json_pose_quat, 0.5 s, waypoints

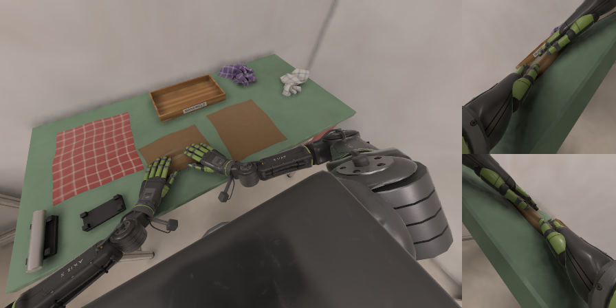R 391 -73 814, 41 24 -88, 76 44 48, 31, tips 55 104 74, 26 146 94, 5 153 101, -18 145 97, -40 123 85. L 387 81 812, 41 -23 -88, -77 44 -47, 32, tips 55 -104 75, 27 -147 91, 5 -153 101, -18 -147 94, -40 -123 85. Base. Head -28 58. Camera 82 -32 1388, 47 -25 -85, -47 -88 0
{"right": {"position": [0.391, -0.073, 0.814], "rotation": [0.124, 0.484, 0.839, 0.213], "gripper": 0.031, "thumb": [0.055, 0.104, 0.074], "index": [0.026, 0.146, 0.094], "middle": [0.005, 0.153, 0.101], "ring": [-0.018, 0.145, 0.097], "little": [-0.040, 0.123, 0.085]}, "left": {"position": [0.387, 0.081, 0.812], "rotation": [0.122, -0.486, 0.840, -0.208], "gripper": 0.032, "thumb": [0.055, -0.104, 0.075], "index": [0.027, -0.147, 0.091], "middle": [0.005, -0.153, 0.101], "ring": [-0.018, -0.147, 0.094], "little": [-0.040, -0.123, 0.085]}, "base": [0.000, 0.000, 0.000], "head": [-0.490, 1.012]}

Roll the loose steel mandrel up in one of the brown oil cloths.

{"right": {"position": [0.390, -0.073, 0.811], "rotation": [0.121, 0.487, 0.841, 0.204], "gripper": 0.016, "thumb": [0.055, 0.104, 0.075], "index": [0.027, 0.136, 0.104], "middle": [0.005, 0.153, 0.102]}, "left": {"position": [0.387, 0.081, 0.811], "rotation": [0.120, -0.487, 0.842, -0.200], "gripper": 0.028, "index": [0.027, -0.139, 0.102], "middle": [0.004, -0.152, 0.102], "ring": [-0.018, -0.145, 0.097], "little": [-0.040, -0.122, 0.086]}}
